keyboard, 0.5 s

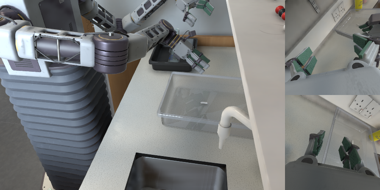R 230 523 910, 74 60 -31, -27 -17 -95, 55. L 258 378 1099, 60 49 -63, -78 17 -60, 112. Camera 647, -4 59 81, 100 7 0

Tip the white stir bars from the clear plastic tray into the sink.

R> d13 f39 s5
